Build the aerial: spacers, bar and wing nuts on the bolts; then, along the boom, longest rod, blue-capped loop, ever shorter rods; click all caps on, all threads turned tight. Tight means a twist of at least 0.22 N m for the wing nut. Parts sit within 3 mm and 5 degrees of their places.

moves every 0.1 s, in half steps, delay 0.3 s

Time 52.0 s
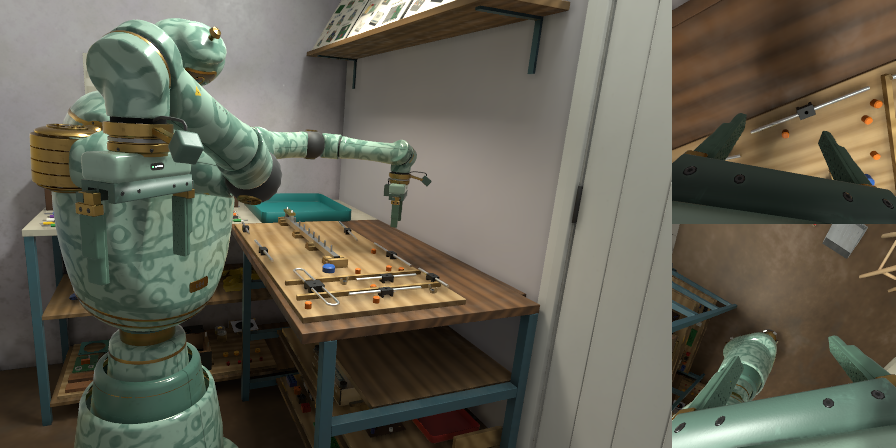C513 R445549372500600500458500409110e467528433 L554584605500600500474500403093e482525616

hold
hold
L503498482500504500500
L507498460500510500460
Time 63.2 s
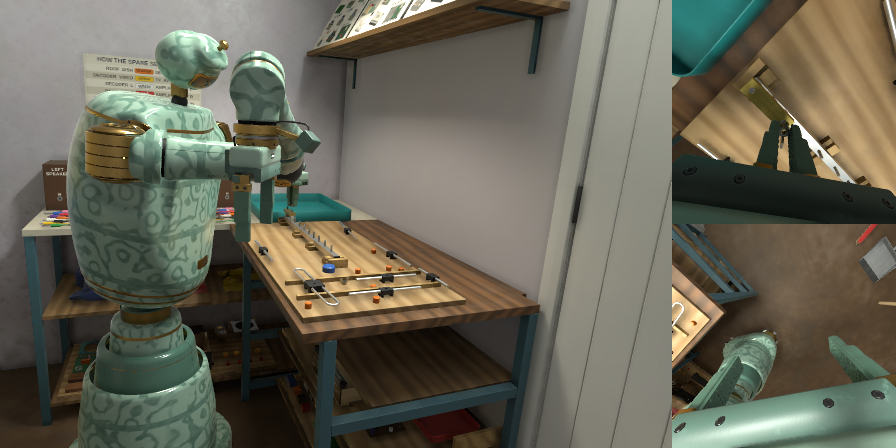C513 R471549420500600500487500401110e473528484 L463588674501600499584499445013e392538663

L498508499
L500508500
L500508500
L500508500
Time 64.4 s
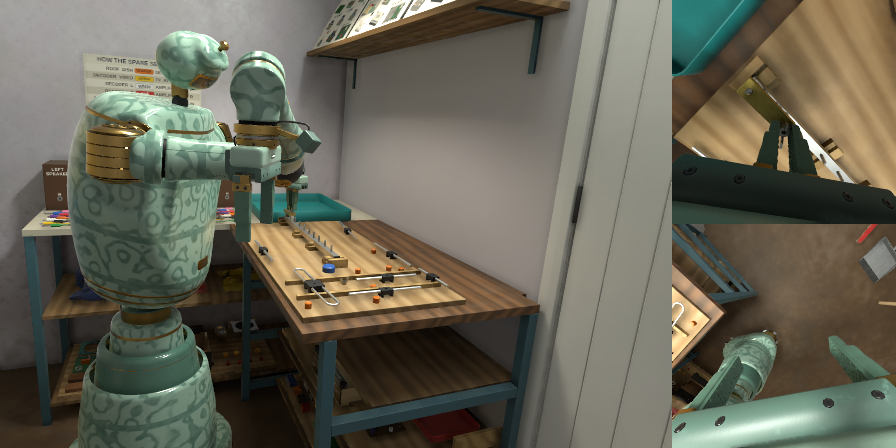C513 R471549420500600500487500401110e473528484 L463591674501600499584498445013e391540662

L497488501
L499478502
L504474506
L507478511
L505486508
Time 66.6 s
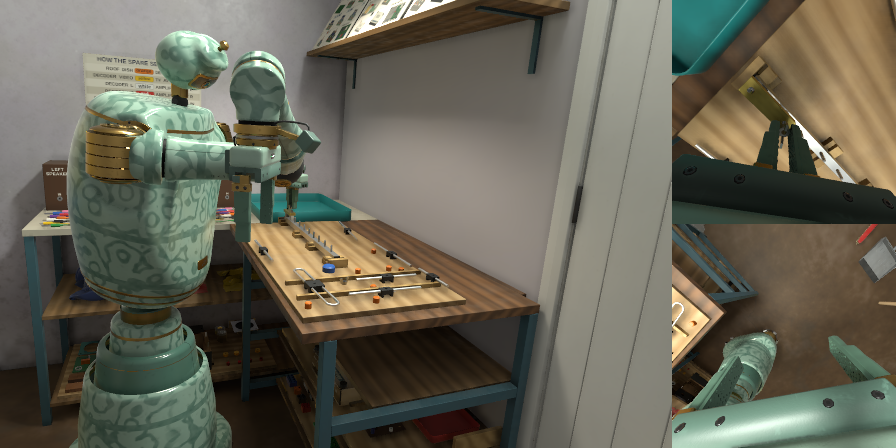C513 R471549420500600500487500401110e473528484 L463590674500600499584500445013e392538663

L498508499
hold
hold
hold
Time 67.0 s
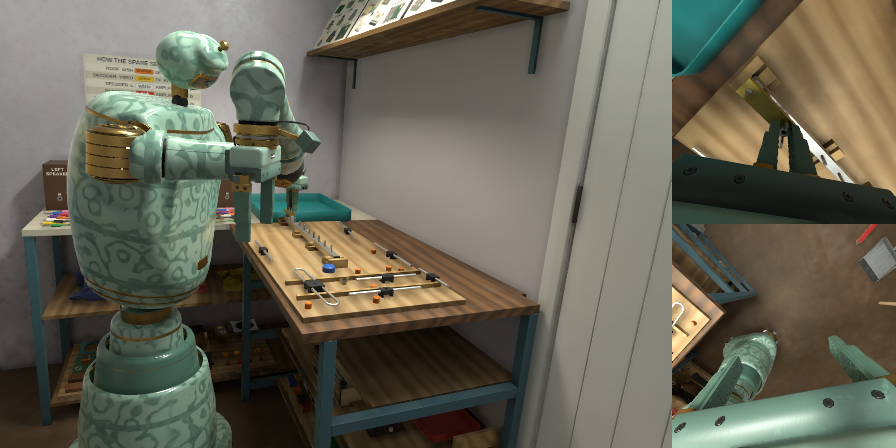C513 R471549420500600500487500401110e473528484 L463592674500600499584499445013e392538662

L498500499500544500500e501518496
L498500499500590500500
L498500499500608500500e506526496
L497500501500610500500
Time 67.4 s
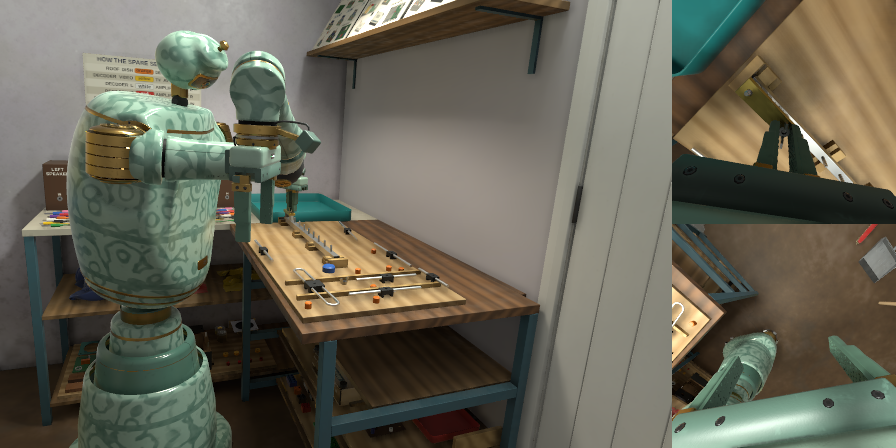C513 R471549420500600500487500401110e473528484 L463592674500600499584499445013e392538662

L499500502499610502500e504526495
L499500502500610500500
L497500501500610500500e505528493
L497500501500610500500e507532492
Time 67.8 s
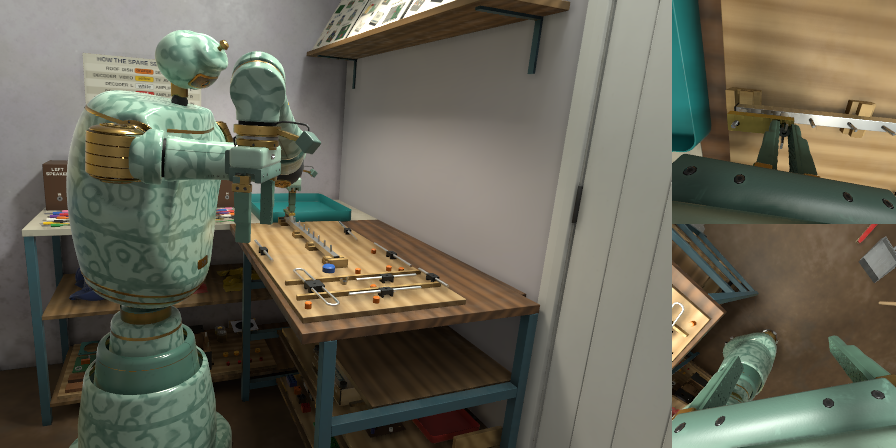C513 R471549420500600500487500401110e473528484 L463593674500600499515499401013e392543662

L497500501499610502500e507530492
L497500501500608500500e509526493
L497500501500608500500
L499500502500610500500
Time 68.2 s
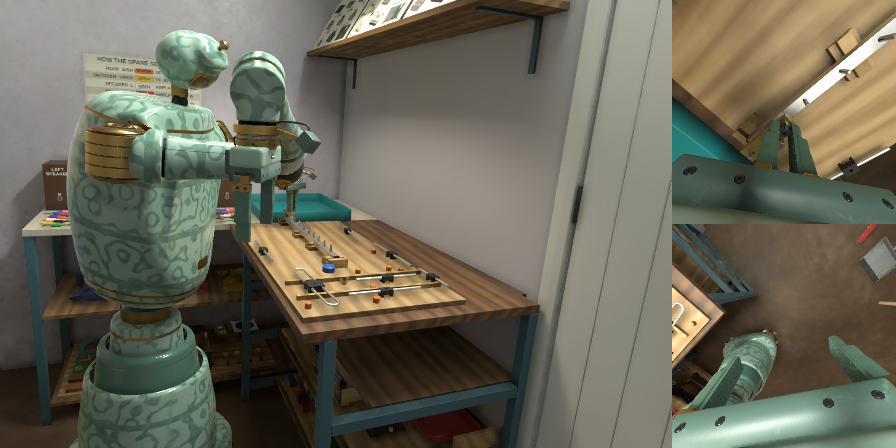C513 R471549420500600500487500401110e473528484 L463593674499600499437499422013e394549660

L499500502500610500500
L499500502500608500500e501504498
L499500502500610500500
L499500502500594500529e496498500
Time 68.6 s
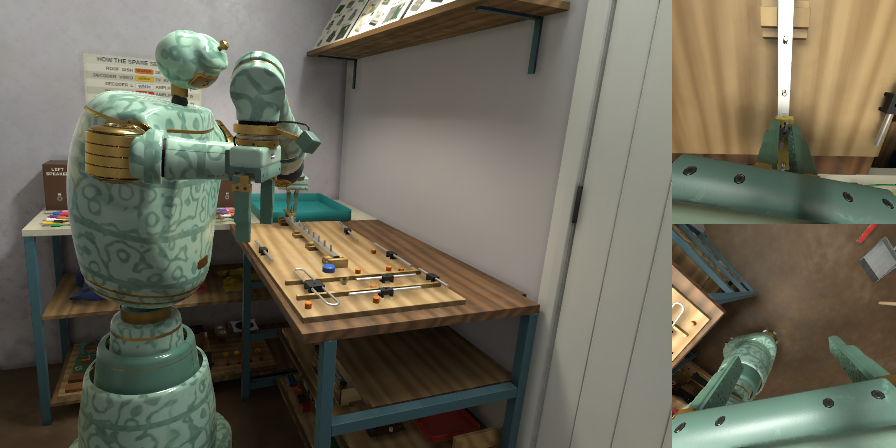C513 R471549420500600500487500401110e473528484 L463593674499600499400499494013e395554659

L498500499501514498500
L498500499501430498500e491474507
L498500499500388500500e493472508
L498500499500380500500
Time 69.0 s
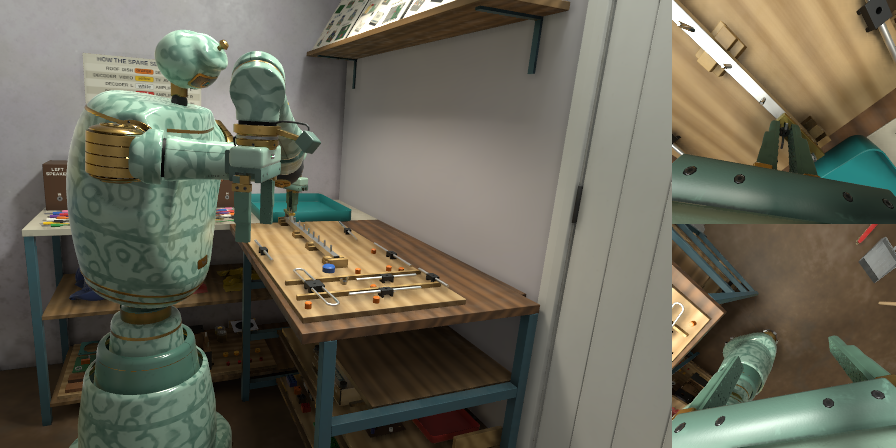C513 R471549420500600500487500401110e473528484 L463593674499600500419500558013e395554659

L500500500500380500500e496468509
L500500500499380502500
L500498500500382500500e495470507
L500498500500382500500e498474506
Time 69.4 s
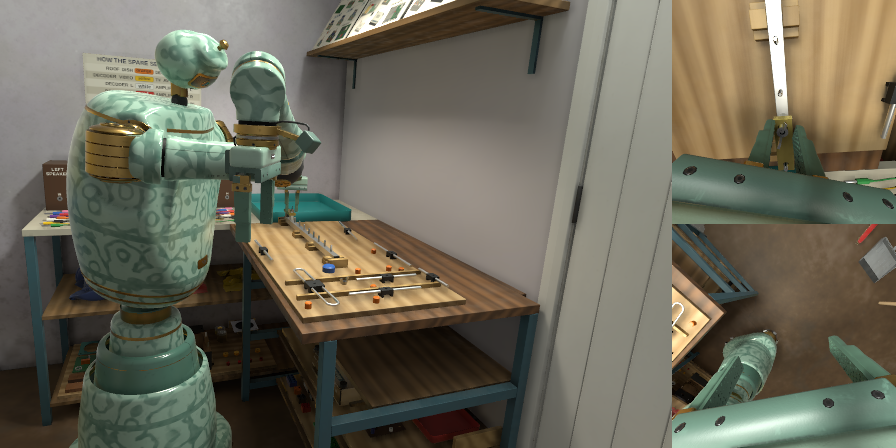C513 R471549420500600500487500401110e473528484 L463593674500600500402500482039e393548660

L500498500500382500500e496474505
L500500500500382500500e500478504
L499500497500382500500
L498498499498382499500e498476506
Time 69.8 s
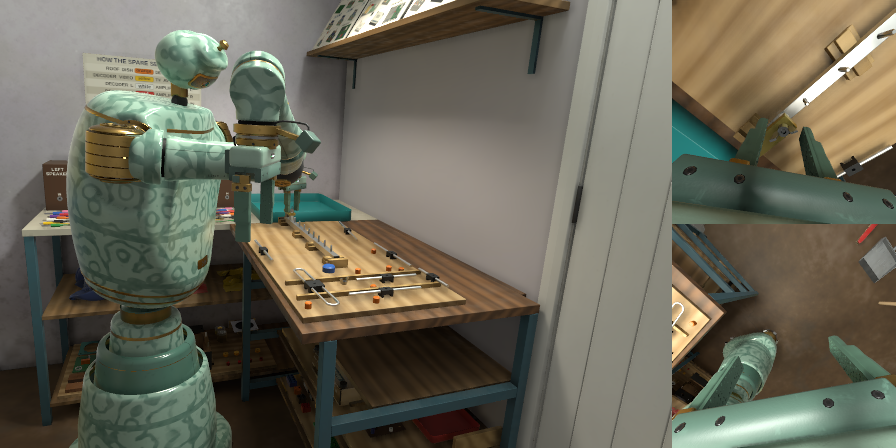C513 R471549420500600500487500401110e473528484 L463593675500600499453499412042e392542662

L500498500498382499500
L500500500500380500500e501480503
L501500498500380500500
L501498498501398498460e497480501
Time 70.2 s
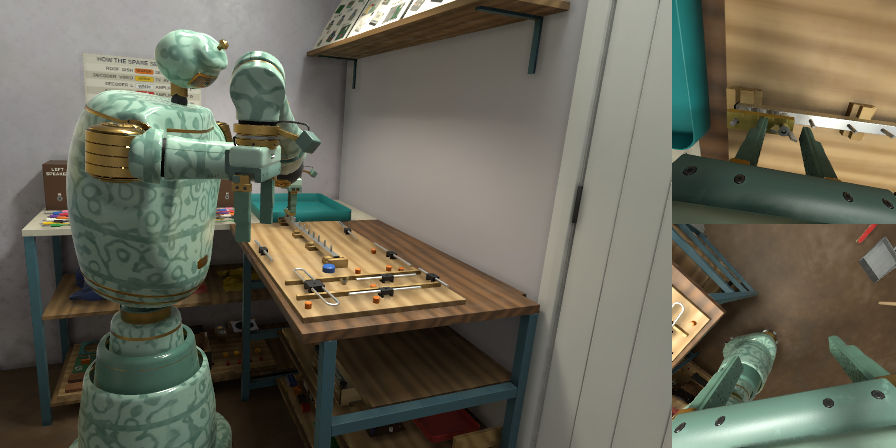C513 R471549420500600500487500401110e473528484 L463593675500600499539499408042e392536663

L498498499500482500460
L497500501500570500473e501520498
L500500500500610500500
L500500500500618500500e499526497
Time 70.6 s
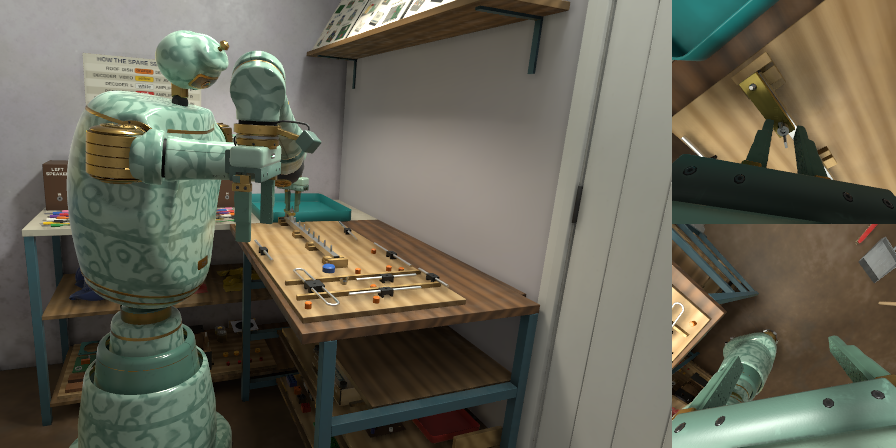C513 R471549420500600500487500401110e473528484 L463593674500600500591500458027e392531663

L500500500500620500500
Re498500499 L498500499500620500500e501526496
L498500499500620500500e500528496
L498500499500620500500e502530494
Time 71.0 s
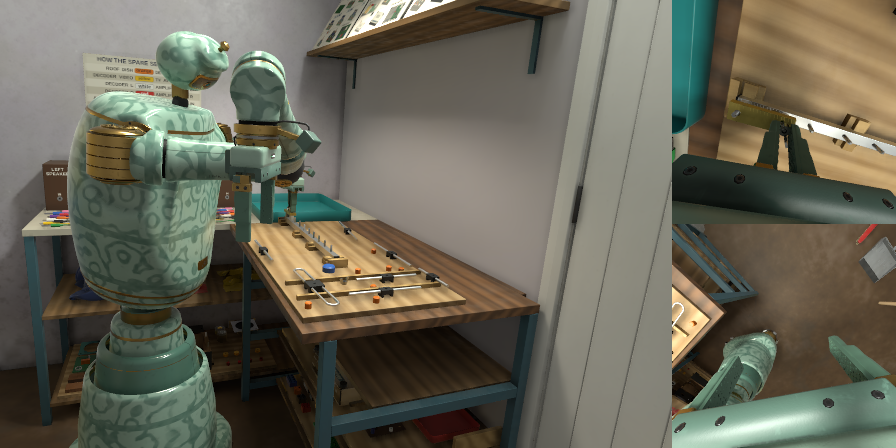C513 R471549420500600500487500401110e473528484 L463593674500600499535499406012e392535663

L498500499500618500500
L498500499500618500500e504524495
L498500499502618501500e508530495
L498500499502618501500e505530493
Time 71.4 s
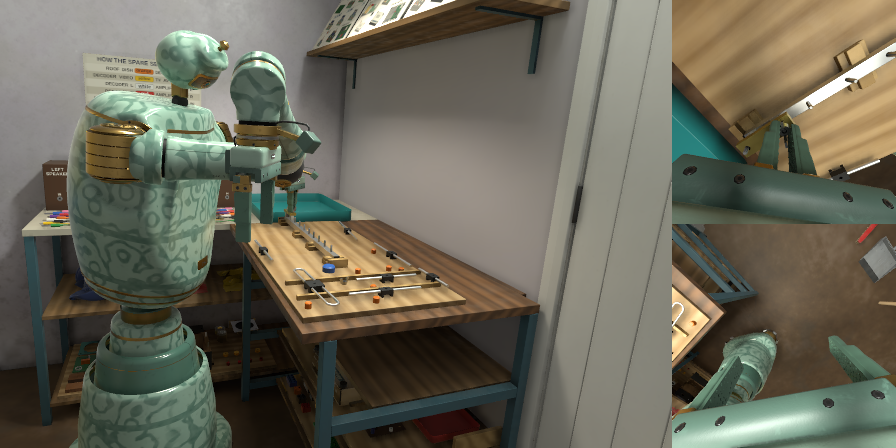C513 R471549420500600500487500401110e473528484 L463593675500600499448499415012e392541662

L498500499500618500500e503528493
L498500499499620502500e507532492
L496500499499618502500
L496500499499602502530e505528491
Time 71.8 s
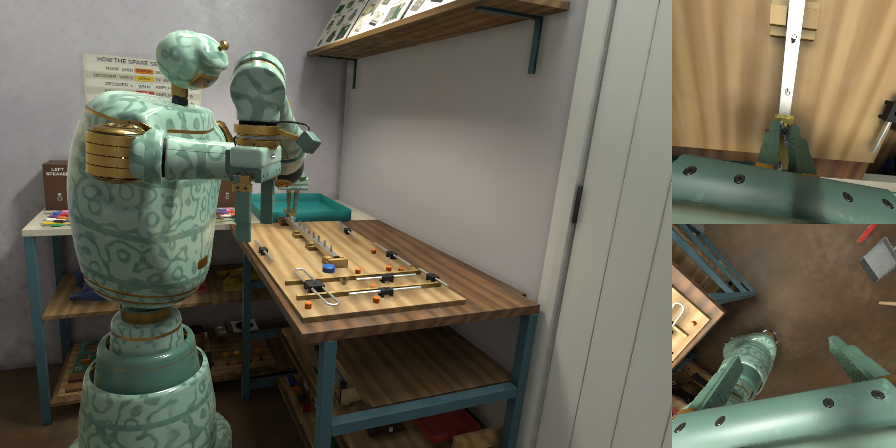C513 R471549420500600500487500401110e473528484 L463593675500600500403500475012e393547661

L496500499500520500500
L498498499500430500500e498482506
L500498500500388500500
L500500500500382500500e495470509
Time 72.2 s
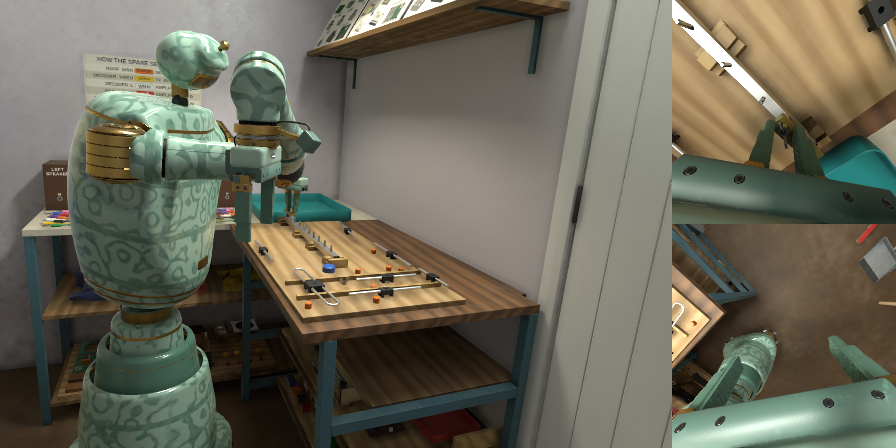C513 R471549420500600500487500401110e473528484 L463593674500600500419500558039e395553659

L498500499500382500500
L500498500500382500500e497472507
L500498500498382499500
L500498500498380499500e498474506
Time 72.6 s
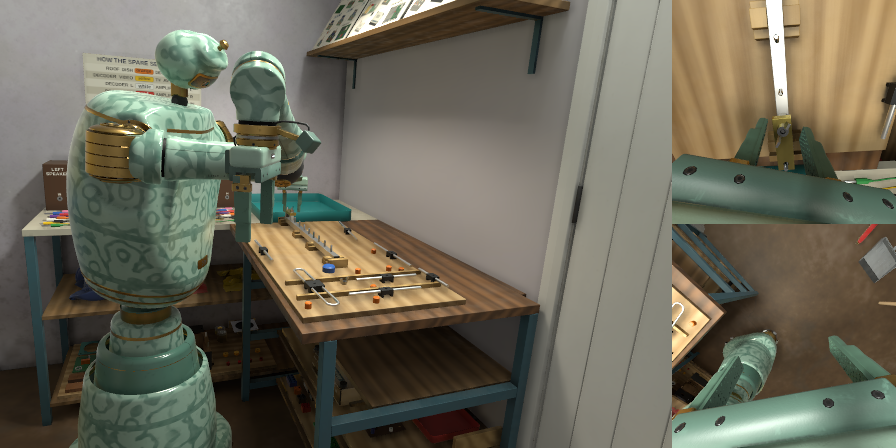C513 R471549420500600500487500401110e473528484 L463593674499600500402499482042e393548661

L500498500500382500500
L500500500500382500500e499478504
L498500499500382500500
L498500499500382500500e497478503
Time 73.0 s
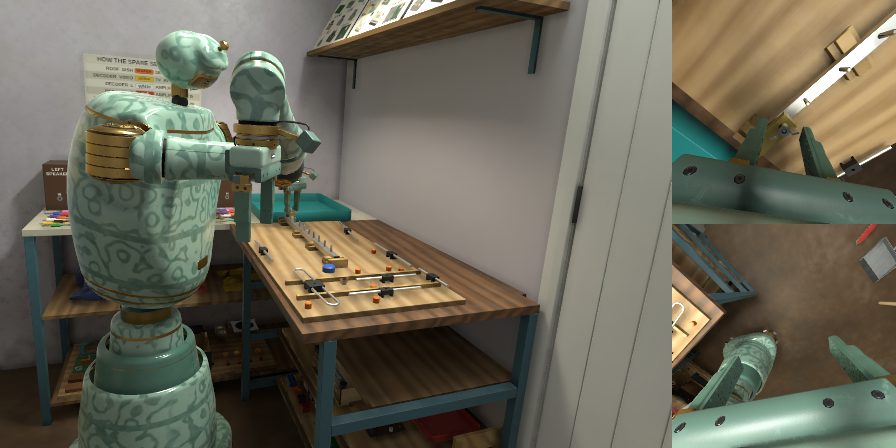C513 R471549420500600500487500401110e473528484 L463593674499600499453499412042e392542662

L501498498500382500500
L501498498500382500500e501482503
L500500500500382500500
L498500499501388498460e496482500
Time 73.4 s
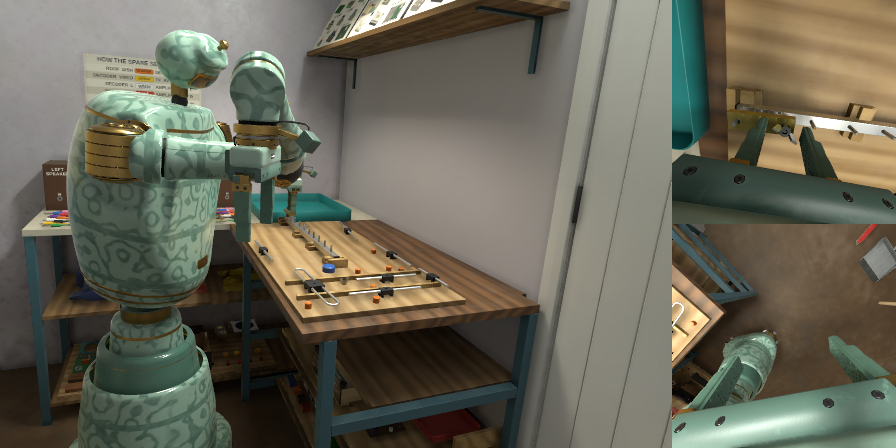C513 R471549420500600500487500401110e473528484 L463593674500600499539499408042e392536663

L498498499500430500460
L498498499498476499475
hold
hold
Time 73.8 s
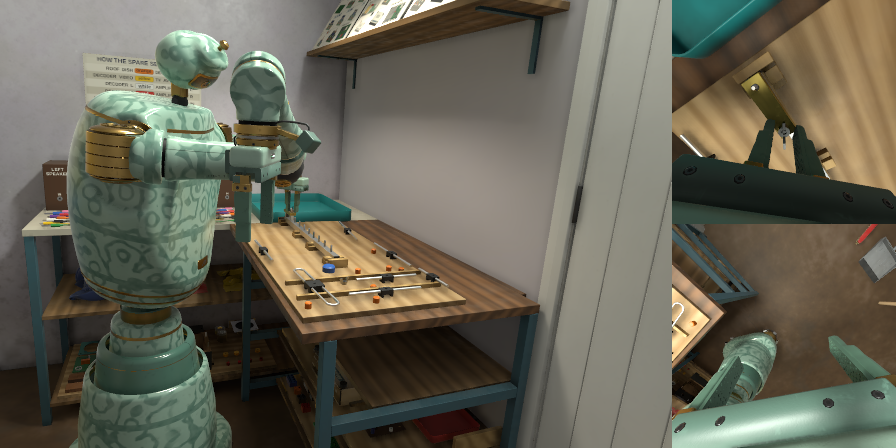C513 R471549420500600500487500401110e473528484 L463593674500600500594500467013e392531663

hold
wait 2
L499498502500548500500
L499498502500598500500e496518499
L500498500500616500500e497528497
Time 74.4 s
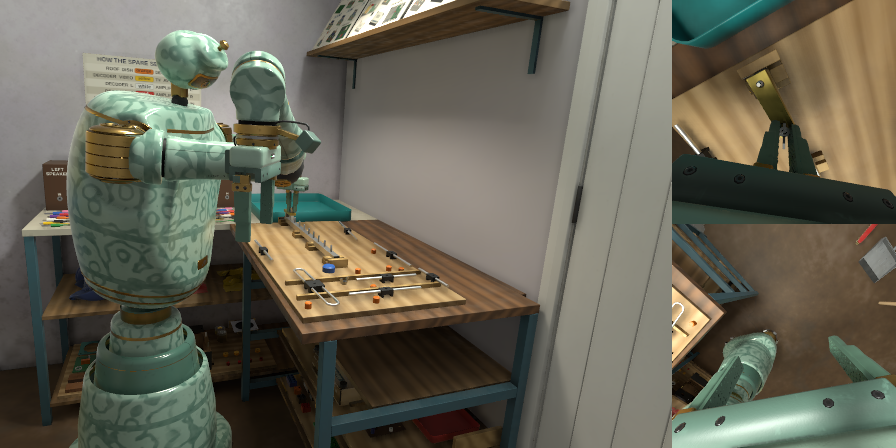C513 R471549420500600500487500401110e473528484 L463593674500600499596500471013e392531663

L498498499500616500500
L498498499502616501500e501522498
L500498500500616500500e500526496
L500498500500618500500
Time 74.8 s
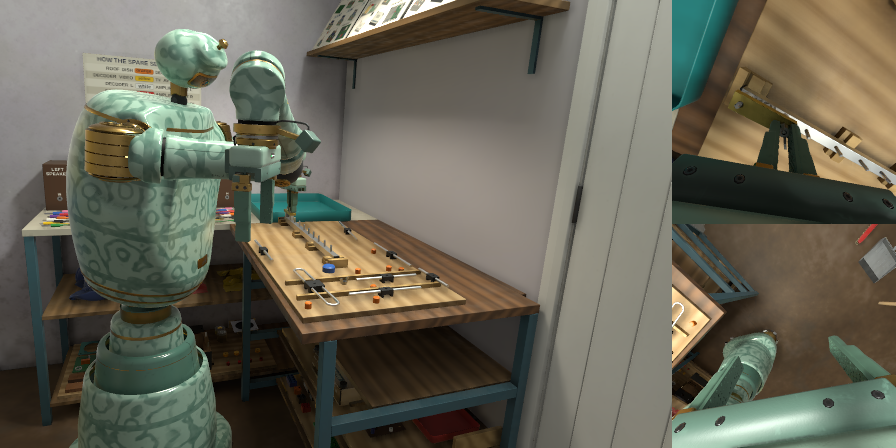C513 R471549420500600500487500401110e473528484 L463593675500600499555499417012e392534663

L498498499500618500500e500522496
L498498499500616500500e502530494
L498498499500616500500
L498498499500618500500e500526494
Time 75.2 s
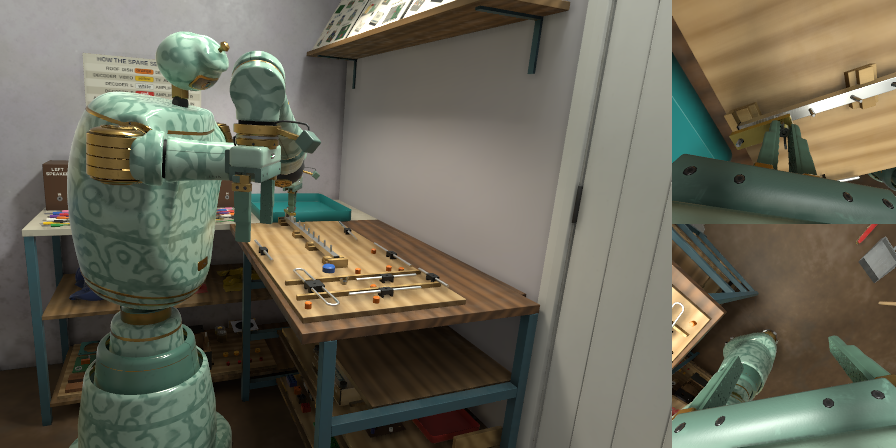C513 R471549420500600500487500401110e473528484 L463593675499600499471499404012e392539663

L498498499500616500500e505530493
L498498499500616500500e509532493
L498498499500616500500e507532492
L498498499500616500500e507528492
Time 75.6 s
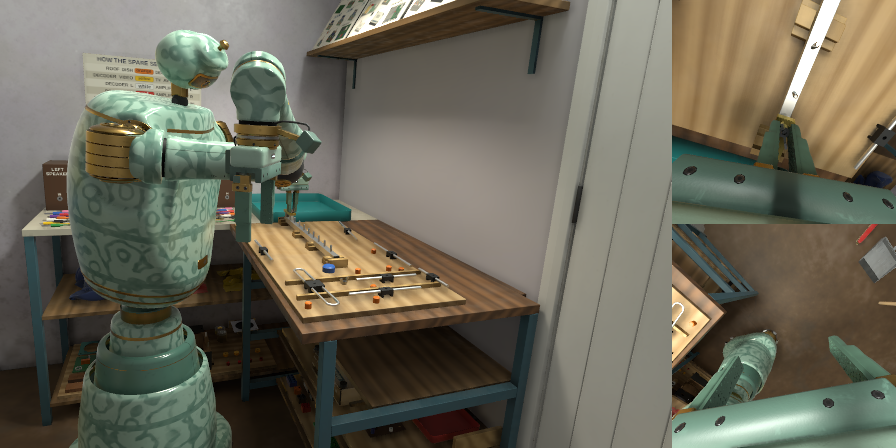C513 R471549420500600500487500401110e473528484 L463593675499600500408499461012e393545661

L498498499500602500530e507526492
L498498499500518500500
L498498499498430499500e495478507
L500500500498388499500e496470509
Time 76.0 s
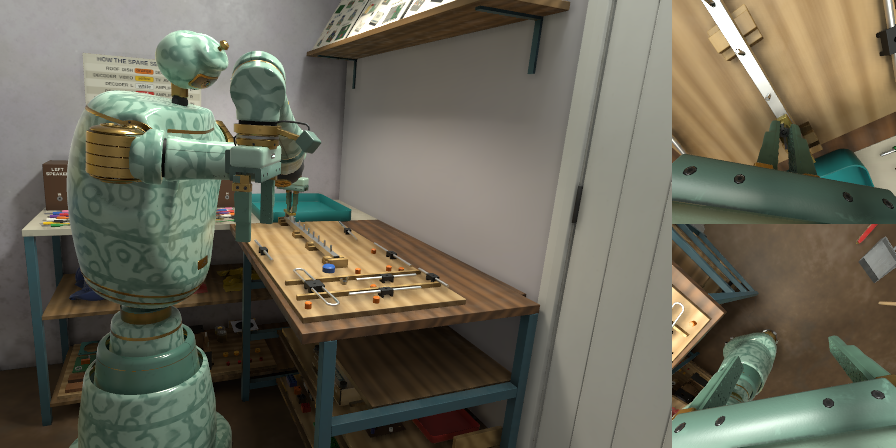C513 R471549420500600500487500401110e473528484 L463593675500600500411500545012e394552660

L500500500500380500500e497474507
L500498500500382500500
L500498500500382500500e499468508
L498500499500382500500e500474506
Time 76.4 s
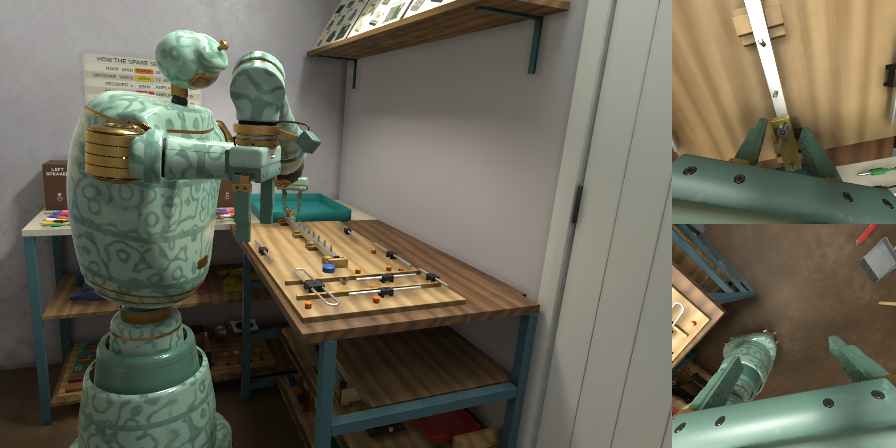C513 R471549420500600500487500401110e473528484 L463593674500600500400500498042e393549660

L499500497498382499500
L501498498498382499500e498472506
L500498500500380500500e499480504
L500500500500382500500
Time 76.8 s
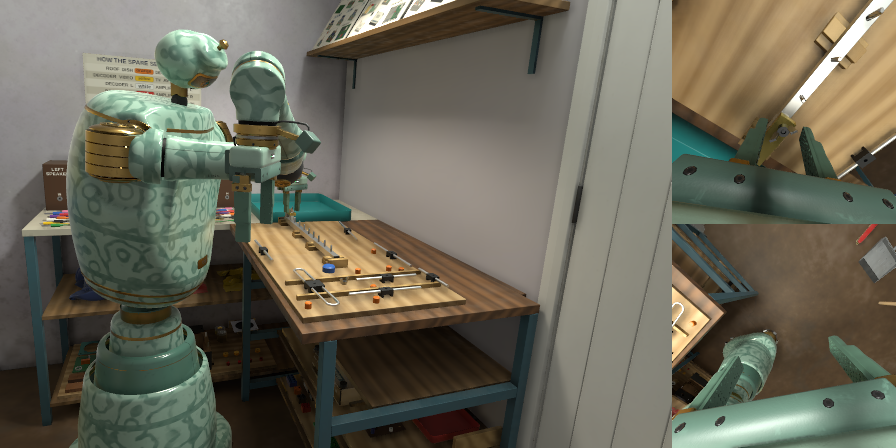C513 R471549420500600500487500401110e473528484 L463593674499600500439499421042e392543662

L498500499500382500500e497474503
L500498500500382500500e501480503
L500498500500382500500
L500500500500382500500e501478503
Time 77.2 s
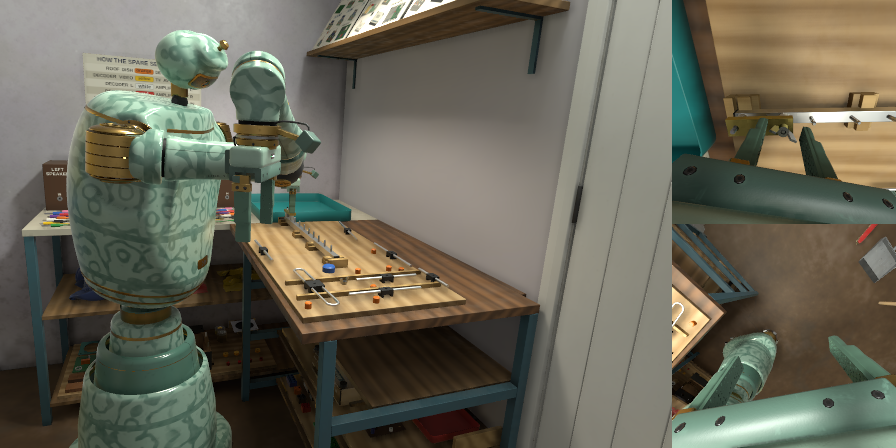C513 R471549420500600500487500401110e473528484 L463593674500600499524499403042e392537663

L498500499501396498460
L498498499499480497460e498500499
L498498499498570499469e501520498
L500498500500612500500
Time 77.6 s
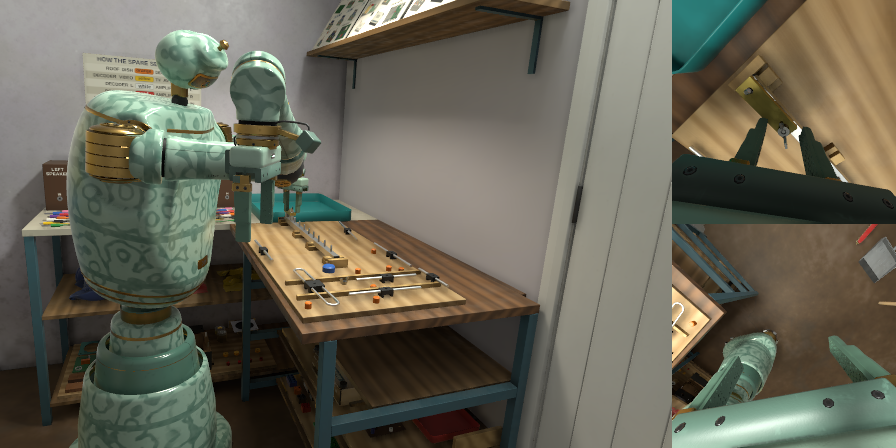C513 R471549420500600500487500401110e473528484 L463593674500600500590500456042e392532663

L500498500500620500500e501522498
L498498499500618500500
Re499500502 L498498499500618500500e501526496
L500498500500620500500
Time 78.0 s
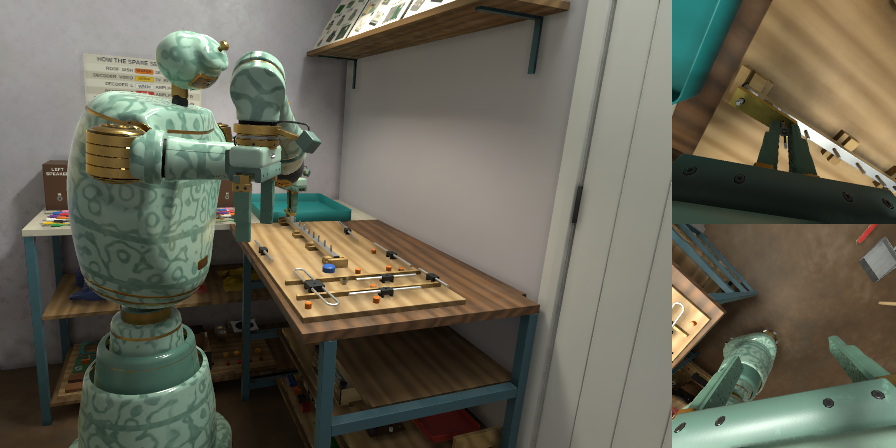C513 R471549420500600500487500401110e473528484 L463593674500600499559499419012e392534663

L500498500500618500500e500524496
L498498499500618500500e502530494
L498498499501618498500
L498498499500618500500e500528494
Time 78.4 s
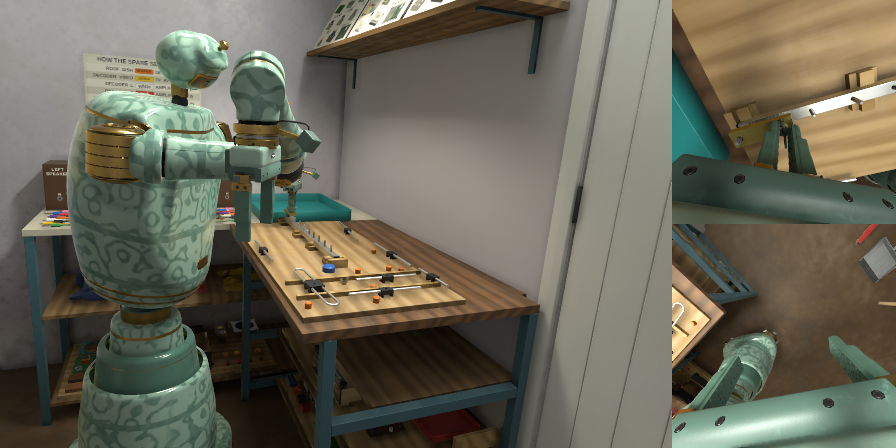C513 R471549420500600500487500401110e473527484 L463593675499600499474499403012e392539663

L498498499500620500500
L498498499500620500500e505528493
L498498499500618500500e504534491
L498498499500618500500e508534490
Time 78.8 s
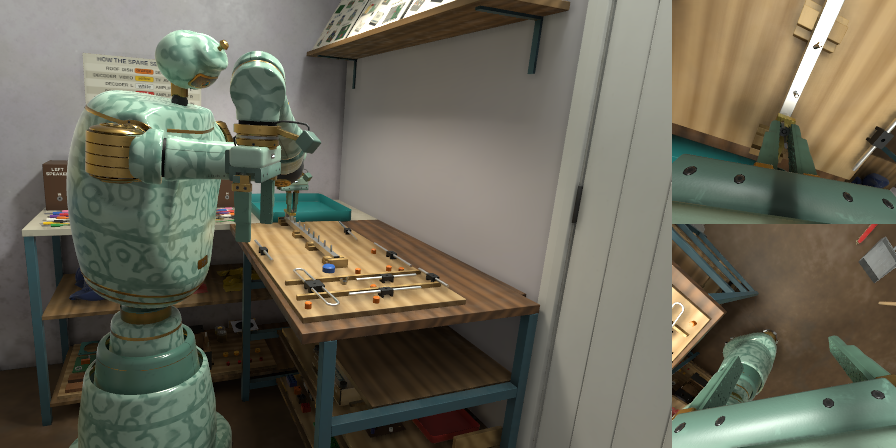C513 R471549420500600500487500401110e473528484 L463593675499600500409499459012e393545661

L498498499499602502530
L498498499499520502500e503506499
L498498499500430500500
L498500499500388500500e493472508
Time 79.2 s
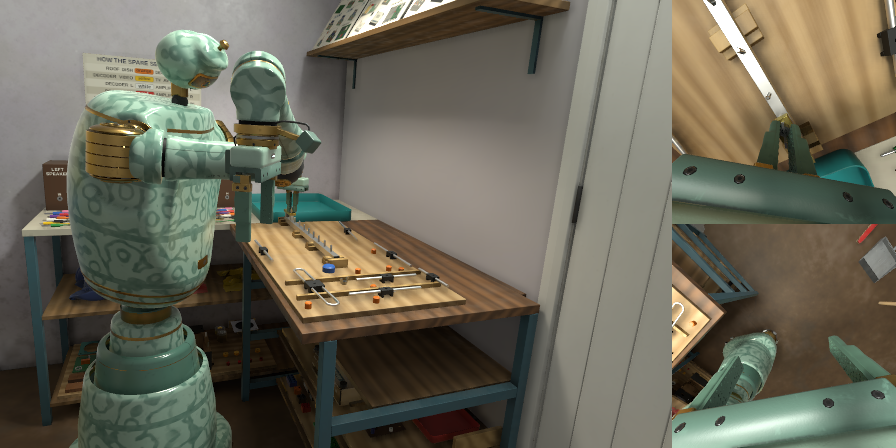C513 R471549420500600500487500401110e473528484 L463593675500600500407500536012e394551660

L498500499498382499500
L500498500499382497500e495472507
L500498500500382500500
L500498500500380500500e495470507
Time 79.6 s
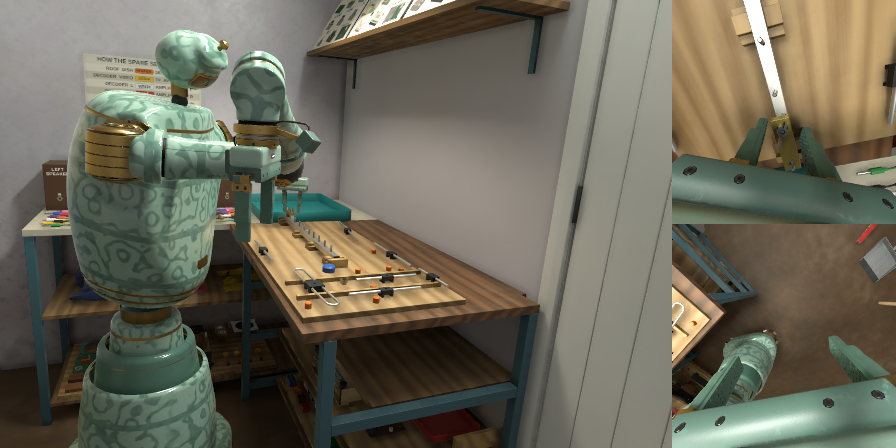C513 R471549420500600500487500401110e473528485 L463593674499600500400499509042e393549660

L501500498500382500500e496476505
L501500498500382500500e499480504
L500498500500382500500
L498498499498382499500e498474506
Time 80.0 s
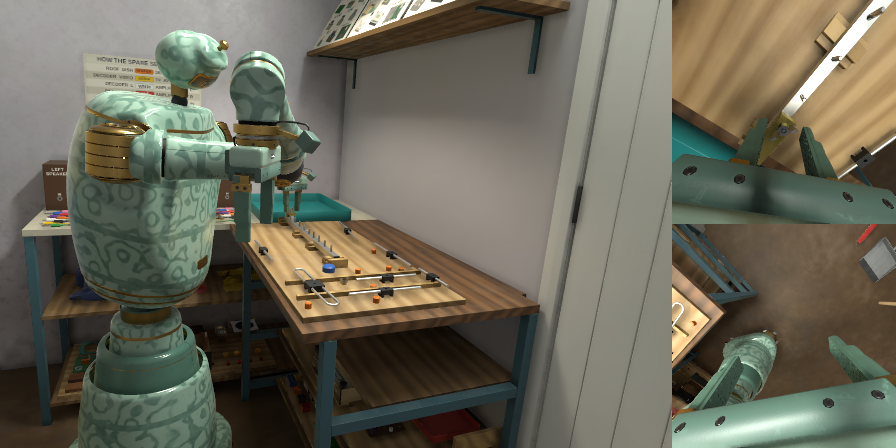C513 R471549420500600500487500401110e473528485 L463593675500600500439499420042e392542662

L498500499498382499500e499480502
L500500500500382500500e501480503
L500500500500382500500
L500498500500380500500e501478503
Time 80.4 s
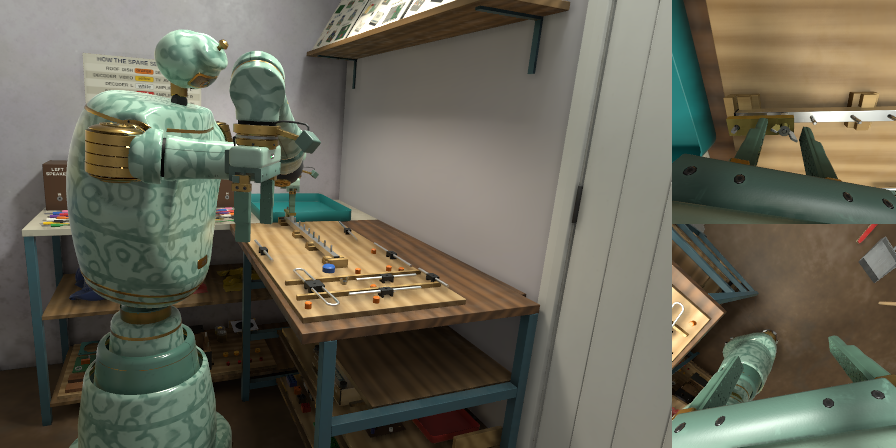C513 R471549420500600500487500401110e473528485 L463593674500600499524499403042e392537663

L498498499500390500460
L500498500500432500460
L500500500500476500475
hold
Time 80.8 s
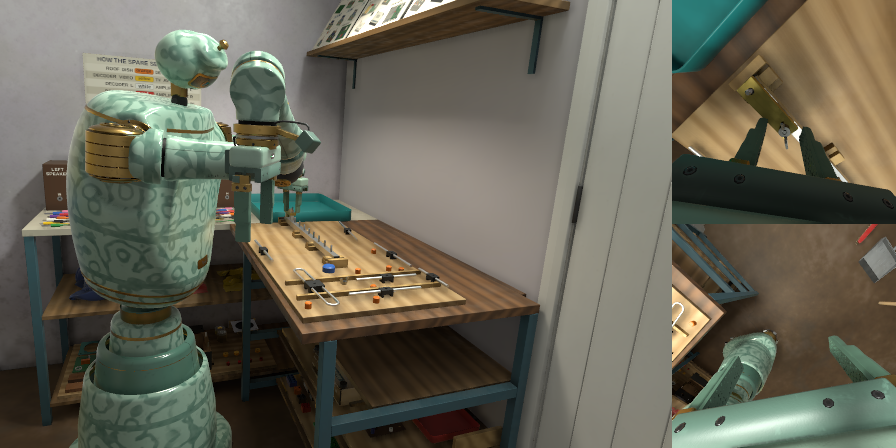C513 R471549420500600500487500401110e473528485 L463593674500600499586500448042e392532663

L498500499501500498500
hold
hold
hold
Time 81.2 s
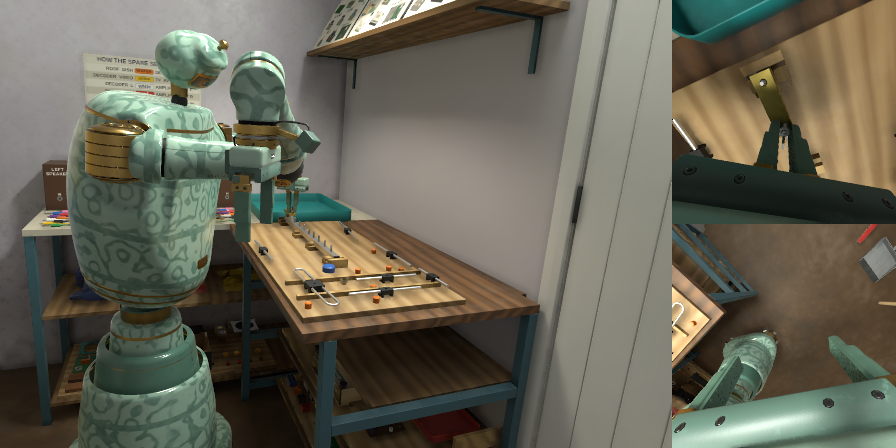C513 R471549420500600500487500401110e473528485 L463593674499600499597500476013e393530664

L500500500
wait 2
L500500500500550500500e496514499
L500500500500600500500e501526498
L498500499500618500500
L498498499500618500500e499524497
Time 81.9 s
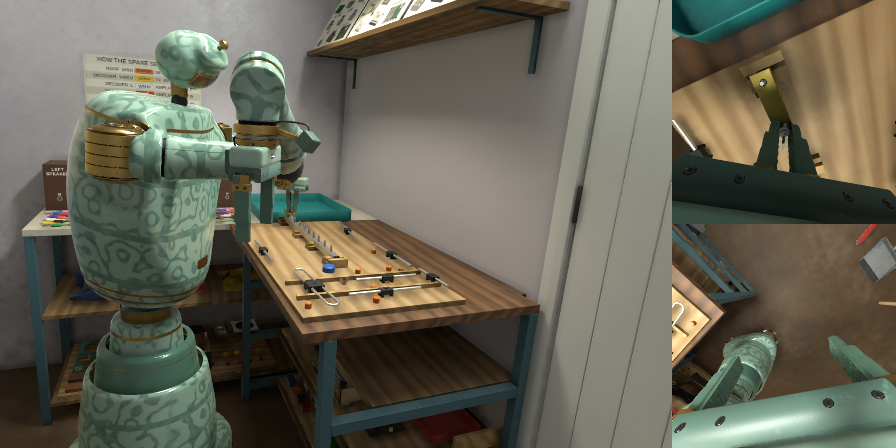C513 R471549420500600500487500401110e473528485 L463593674500600500597500477013e392530664

L498498499500618500500
Re500498500 L500500500500618500500e503526497
L500500500500618500500e501526496
L500500500500618500500e500524496
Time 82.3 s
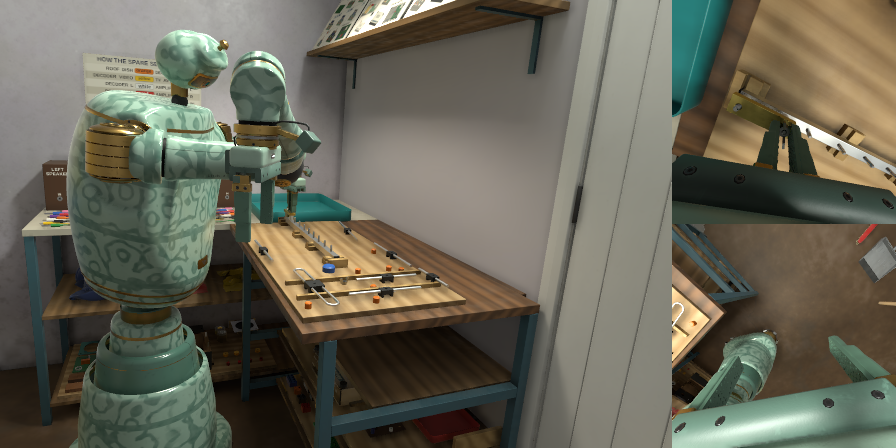C513 R471549420500600500487500401110e473528484 L463593674500600499550500413013e392535663

L498500499500618500500e504528495
L498498499500618500500
L498498499500618500500e504526495
L498498499500620500500e505532493
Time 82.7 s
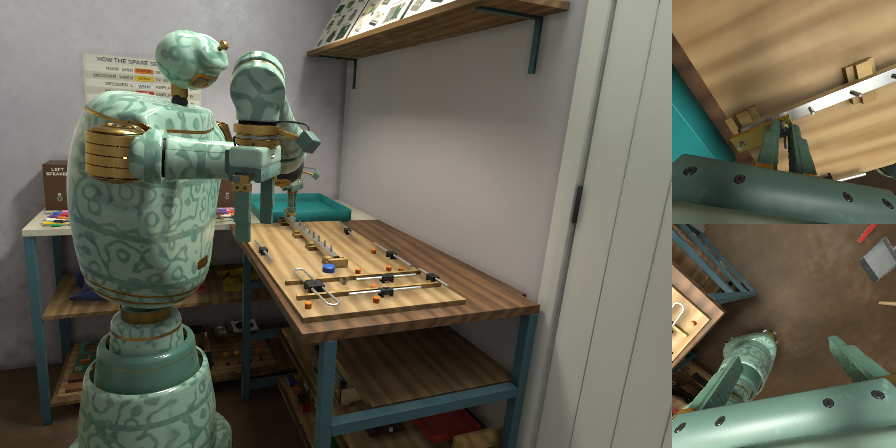C513 R471549420500600500487500401110e473527485 L463593675500600499464499407012e392540662

L498498499500620500500e503530493
L498498499500618500500e505532491
L498500499500618500500
L498500499500602500530e505528491
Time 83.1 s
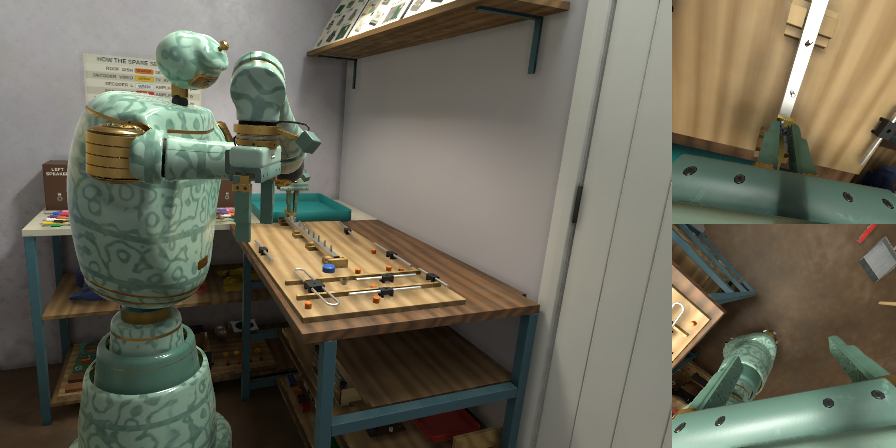C513 R471549420500600500487500401110e473527485 L463593674499600499405499470012e393546661

L498500499500518500500
L500498500500430500500e495478507
L500498500500390500500e495470509
L500498500500382500500e497474507
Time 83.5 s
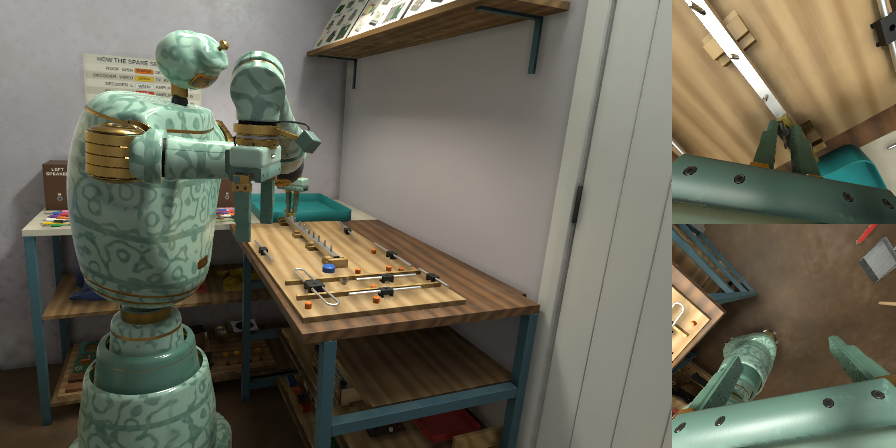C513 R471549420500600500487500401110e473527485 L463593674499600500414500551033e394552659

L500498500500380500500
L500500500500380500500e497470507
L498500499500382500500
L498498499501382498500e494474504
